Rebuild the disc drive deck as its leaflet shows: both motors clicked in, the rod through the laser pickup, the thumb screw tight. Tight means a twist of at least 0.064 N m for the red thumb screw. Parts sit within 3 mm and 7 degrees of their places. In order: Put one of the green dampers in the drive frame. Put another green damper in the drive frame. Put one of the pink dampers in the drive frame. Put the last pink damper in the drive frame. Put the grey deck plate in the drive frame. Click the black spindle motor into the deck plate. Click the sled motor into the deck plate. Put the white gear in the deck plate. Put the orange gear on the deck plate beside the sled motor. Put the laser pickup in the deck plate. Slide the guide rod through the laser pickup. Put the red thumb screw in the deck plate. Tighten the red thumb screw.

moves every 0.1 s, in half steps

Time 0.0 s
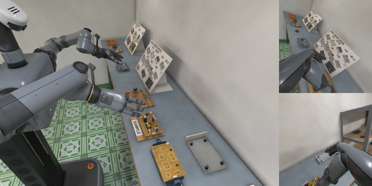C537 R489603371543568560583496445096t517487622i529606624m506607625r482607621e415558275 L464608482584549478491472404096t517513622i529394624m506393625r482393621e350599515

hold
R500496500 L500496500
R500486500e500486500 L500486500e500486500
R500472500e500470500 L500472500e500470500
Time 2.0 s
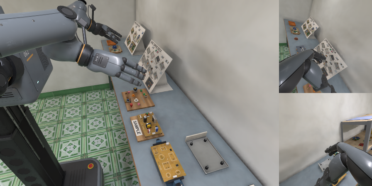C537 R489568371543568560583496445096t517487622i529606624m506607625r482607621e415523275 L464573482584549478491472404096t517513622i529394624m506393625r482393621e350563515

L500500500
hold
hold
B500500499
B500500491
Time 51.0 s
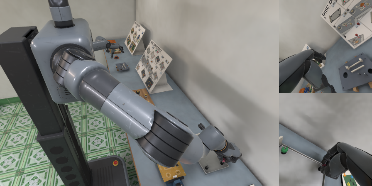C537 R594670352506600500599494512005t516535623i524556624m506558625r486543556e513568302 L443646595504592538420526446096t517513622i529394623m506393625r482393621e376599489

hold
hold
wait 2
R500498500t501507498i500497499m500494497
Rt501506499i500498500m500495497
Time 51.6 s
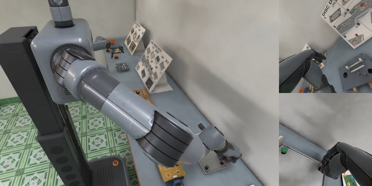C537 R594670352506600500599494512006t516534623i524556624m506558625r486543556e513568302 L443646595504592538420526446096t517513622i529394623m506393625r482393621e376599489

hold
hold
R499504498m500496498
R499508498
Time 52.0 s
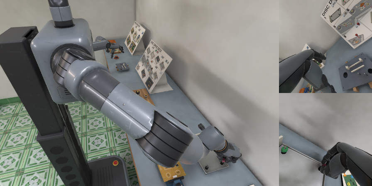C537 R594670352506600500599494512006t517534624i524556625m506558624r486543556e513568302 L443646595504592538420526446096t517513622i529394623m506393625r482393621e376599489

R500512500
R500512500
R500512500t501507498i500497499m500495498
R498512499t500506498m500496498
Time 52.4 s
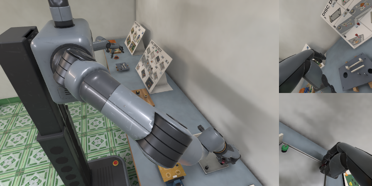C537 R594673352506600500599494512006t517534624i524556625m506558624r486543556e513570303 L443646595504592538420526446096t517513622i529394623m506393625r482393621e376599489

R498508499t500502500i500499500m500499500
Rt500499500i500501500m500501500
R500502500t500498500i500501500m500501500
Rt500498500i500502500m500502500
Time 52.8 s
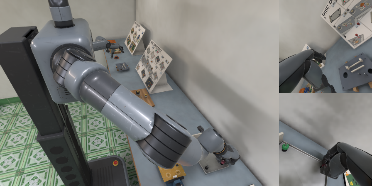C537 R594674352506600500599494512009t517533624i524558625m506560625r486543556e513571303 L443646595504592538420526446096t517513622i529394623m506393625r482393621e376599489

Rt500497500i500503500m500502500
Ri500504500m500503500
hold
Ri500503500m500501500r500499504
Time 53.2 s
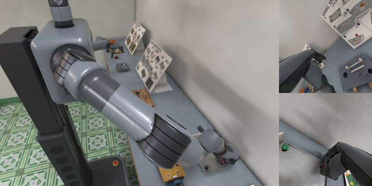C537 R594674352506600500599494512015t516530624i525561625m506563625r486543557e513571303 L443646595504592538420526446096t517513622i529394623m506393625r482393621e376599489

Rr500498506
Rt500501500i500501500r500498507
Rr500499505
Rr500500504
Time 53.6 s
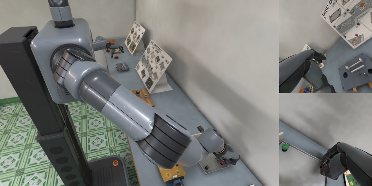C537 R594674352506600500599494512015t517531624i525563625m506563625r487540564e513571303 L443646595504592538420526446096t517513622i529394623m506393625r482393621e376599489

hold
Rr500500502
R500498500
R500490500
R498480499
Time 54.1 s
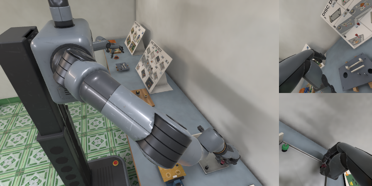C537 R594673352506600500599494512015t517531624i525563625m506563625r487540567e513571303 L443646595504592538420526446096t517513622i529394623m506393625r482393621e376599489

R498472499
R498468499
R501478498
hold
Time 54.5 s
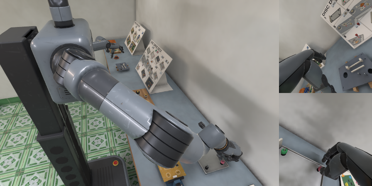C537 R594667352506600500599494512015t517531624i525563625m506562625r487540567e512567301 L443646595504592538420526446096t517513622i529394623m506393625r482393621e376599489

hold
hold
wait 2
Re495508496
Re486524490
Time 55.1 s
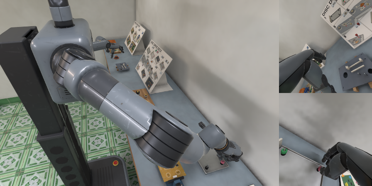C537 R594667352506600500599494512015t517531624i525563625m506562625r487540567e512567301 L443646595504592538420526446096t517513622i529394623m506393625r482393621e376599489

R500500500e477534485
Re477538487
Re476536489
Re476538491
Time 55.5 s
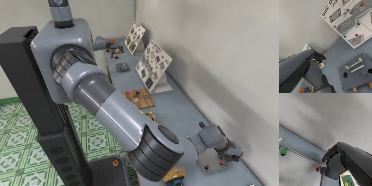C537 R594667352506600500599494512015t517531624i525563625m506562625r487540567e507575298 L443646595504592538420526446096t517513622i529394623m506393625r482393621e375599489

Re478542496
Re474544496
Re473546498
Re475538499
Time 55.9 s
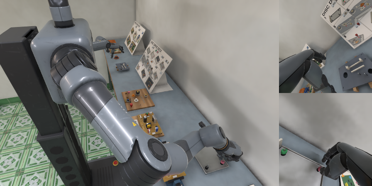C537 R594667352506600500599494512015t517531624i525563625m506562625r487540567e502584297 L443646595504592538420526446096t517513622i529394623m506393625r482393621e376599489

R500500500
hold
hold
hold
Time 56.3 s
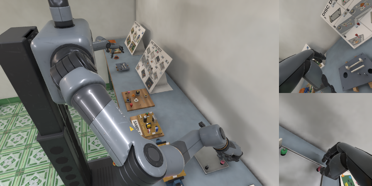C537 R594667352506600500599494512015t517531624i525563625m506562625r487540567e501586297 L443646595504592538420526446096t517513622i529394623m506393625r482393621e375599489

R489468509504490495500t500498500i500502500m500502500
R476442524507482490500
R455444545510476486500
R437462565511474484500
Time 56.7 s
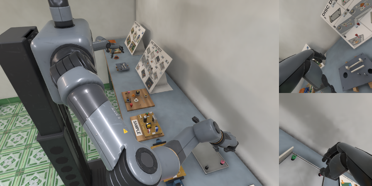C537 R588657359513599507596485525018t516529624i525565625m506564625r487540567e497583292 L443646595504592538420526446096t517513622i529394623m506393625r482393621e376599489

R430482575511472484500
R428496581511472484500
R427502583509472484500
R428502581507472483500
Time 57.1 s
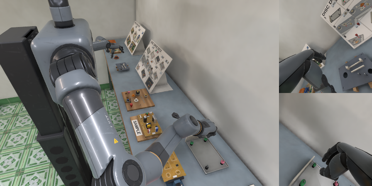C537 R573656377523596517586472542019t516529624i525565625m506564625r487540567e489589290 L444646595504592538420526446096t517513622i529394623m506393625r482393621e375599489

R425502582505472485500
R428502581503474489500e481534513
R430502581500474492500e497522516
R429502583498472493500e509518519
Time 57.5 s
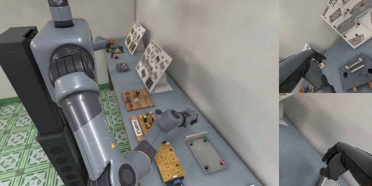C537 R557656394527594523574465558019t516529624i525565625m506564625r487540567e485597293 L443646595504592538420526446096t517513622i529394623m506393625r482393621e376599489

R429502583495472494500
R430502581495474496500
R430500581493474496500
R430500581493474496500
